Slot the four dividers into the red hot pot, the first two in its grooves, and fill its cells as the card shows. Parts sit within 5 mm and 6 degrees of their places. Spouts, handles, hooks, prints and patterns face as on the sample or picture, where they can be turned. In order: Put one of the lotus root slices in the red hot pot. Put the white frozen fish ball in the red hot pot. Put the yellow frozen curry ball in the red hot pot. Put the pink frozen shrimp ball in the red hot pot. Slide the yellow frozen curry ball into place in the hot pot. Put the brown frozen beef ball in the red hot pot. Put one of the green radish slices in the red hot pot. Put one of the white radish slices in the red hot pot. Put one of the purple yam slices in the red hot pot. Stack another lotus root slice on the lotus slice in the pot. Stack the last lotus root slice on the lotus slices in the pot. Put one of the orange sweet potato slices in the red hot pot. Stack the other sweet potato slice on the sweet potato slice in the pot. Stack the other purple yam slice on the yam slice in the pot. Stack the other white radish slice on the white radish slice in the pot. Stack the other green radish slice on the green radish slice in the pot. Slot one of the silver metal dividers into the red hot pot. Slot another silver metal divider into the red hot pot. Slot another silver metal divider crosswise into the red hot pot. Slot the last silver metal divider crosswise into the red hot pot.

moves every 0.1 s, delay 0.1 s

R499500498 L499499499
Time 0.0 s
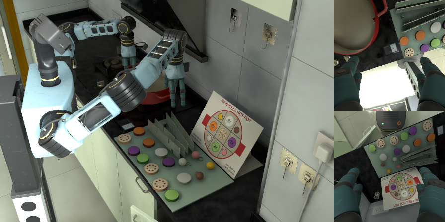C535 R508702557500600500481500598112t519434631i519566631m481566631r481434631e471659491 L457728650500600500519500402112t519566631i519434631m481434631r481566631e386692669

R499502499 L499502499
R499508498e500510502 L499508499e500507500
R499517499e500519502 L498517498e500517500
R499526498e501527501 L498526499e500525500
R499532499e502529500 L499531499e500530500
R499530498e501528500 L499530499e500528500
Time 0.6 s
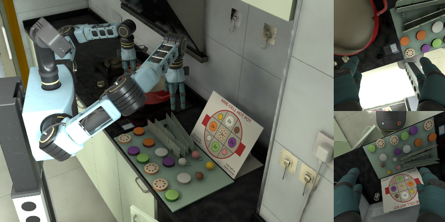C535 R508706557500600500481500598112t519434631i519566631m481566631r481434631e471664491 L457732650500600500519500402112t519566631i519434631m481434631r481566631e386697669

R499528498e501528500 L499528499e500527500
R498525498e500527501 L498525498e500524500
R498524499e500527502 L498524498e500523500
R499520499e499525503 L499519499e500519499
R499512499e499517503 L499512499
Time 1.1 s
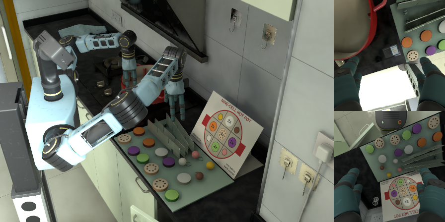C535 R508720557500600500481500598112t519434631i519566631m481566631r481434631e471675491 L457746650500600500519500402112t519566631i519434631m481434631r481566631e386710670

hold
hold
hold
hold
hold
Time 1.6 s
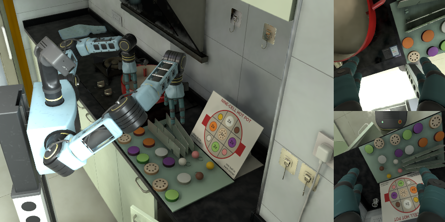C535 R508723557500600500481500598112t519434631i519566631m481566631r481434631e471679491 L457749650500600500519500402112t519566631i519434631m481434631r481566631e386713669

R498500494 Lt500495500i500505500m500505500r500495500
R495500487 L499499499t500488500i500512500m500512500r500488500
R490499475 Lt500488500i500512500m500512500r500488500
R485500463 Lt500489500i500511500m500511500r500489500
R481499451 Lt500489500i500511500m500511500r500489500
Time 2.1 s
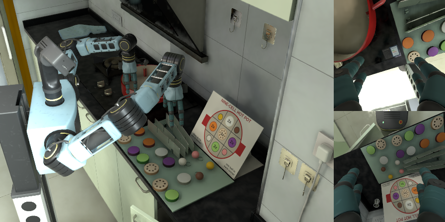C535 R507723553500600500481500598112t519434631i519566631m481566631r481434631e471678487 L458749650500600499519500402093t519554631i519445631m481445631r481555631e386713669

R478499443 Lt500489500i500511500m500511500r500489500
R476500439 Lt500498500i500504500m500504500r500496500
R476500438 Lt500485499i500524498m500524498r500477498
R476500438 Lt500499500i500501500m500501500r500499500
R476500437 Lt500483498i500523497m500523497r500477497
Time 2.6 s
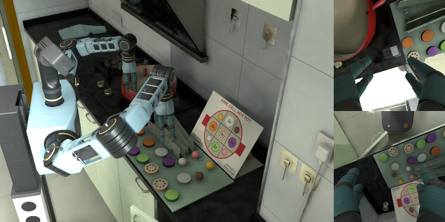C535 R498723529501600501481500598112t519434631i519566631m481566631r481434631e465678463 L457749650500600499519499402059t519538631i519463631m481463631r481537631e386713669

R475500437 Lt500504500i500494500m500494500r500506500
R475500437 Lr500506500
R476500437
R476500438
R478500443
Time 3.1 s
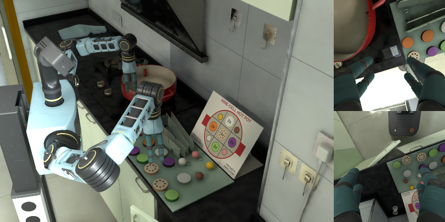C535 R489723505501600501481499598112t519434631i519566631m481566631r481434631e454687439 L457749650500600499519499402063t519540631i519461631m481461631r481539631e386713669

R480500450
R485500463
R490500475
R494500487
R497500494
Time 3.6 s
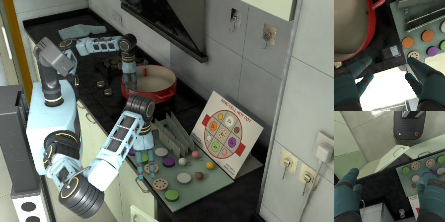C535 R482723485500600501481499598112t519434631i519566631m481566631r481434631e444699427 L457749650500600500519500402066t519541631i519459631m481459631r481541631e386713669

hold
R499499499500500500500
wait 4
L498499499
R498499499
hold
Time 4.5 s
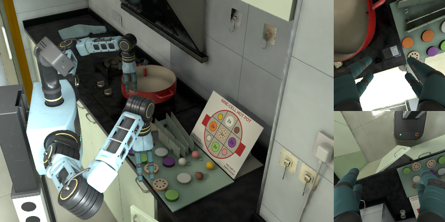C535 R481723484500600500481500598112t519434631i519566631m481566631r481434631e444700426 L457749650500600500519500402066t519541631i519459631m481459631r481541631e386713669

hold
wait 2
L499500500
L499503500498503499500
L500507499496507499500
L503514498492513498500
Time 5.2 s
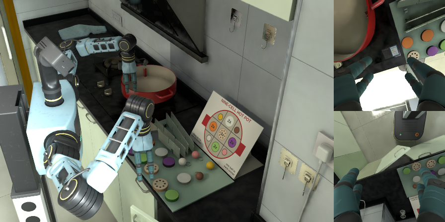C535 R481723484500600500481500598112t519434631i519566631m481566631r481434631e443700426 L457749650500600499518499402066t519541631i519459631m481459631r481541631e386714669

R499500500e500500500 L506520494489520496500e502526500
Re498497500 L511527487486527494500e506537500
L518531477483536491500e513545498
L526533463482544488500e524548495
L533532448482553485500e538551490
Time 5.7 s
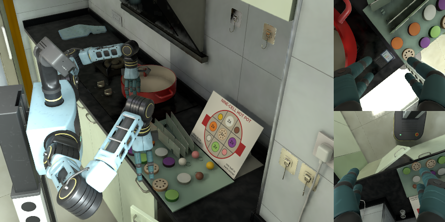C535 R481723484500600500481500598112t519434631i519566631m481566631r481434631e443699426 L462759644503598479480480404066t519541631i519459631m481459631r481541631e387726670

L540528431484561481500e551547485
L543522414486569477500e563538480
L542514401489574474500e572526474
L536506394493578472500e577512469
L527501393498580471500e578497464
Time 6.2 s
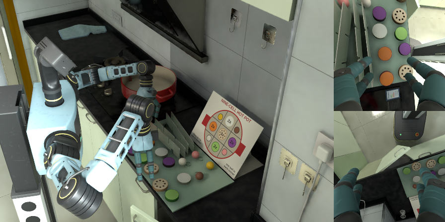C535 R481723485500600500481500598112t519434631i519566631m481566631r481434631e443699426 L479770612498590457407482468066t519541631i519459631m481459631r481541631e409744663

L518499398503580471500e576482460
L509500409508578472500e569471458
L503502424512573475500e560463457
L500504441515567478500e549460458
L499506458516558482500e538458462
